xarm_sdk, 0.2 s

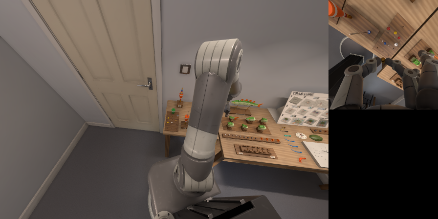R 367 -366 194, 0 -1 -100, 17 -98 1, 8, tips 0 -17 176, 30 100 174, 0 15 179, -30 100 173. Camera 14 134 871, 61 -18 -77, -29 -96 0
arm.set_servo_cartesian([366.6, -366.5, 193.6, 179.6, -0.2, 10.0])
arm.set_gripper_position(47)
arm.move_thumb(0.0, -17.3, 176.3)
arm.move_index(30.3, 100.0, 173.8)
arm.move_middle(0.0, 14.5, 178.7)
arm.move_ring(-30.3, 99.9, 173.5)

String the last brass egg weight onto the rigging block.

arm.set_servo_cartesian([373.7, -358.8, 226.0, 180.2, 0.0, 16.8])
arm.set_gripper_position(0)
arm.move_thumb(0.0, -11.2, 174.3)
arm.move_index(30.3, 99.7, 173.9)
arm.move_middle(0.0, 5.5, 175.6)
arm.move_ring(-30.3, 100.3, 173.3)
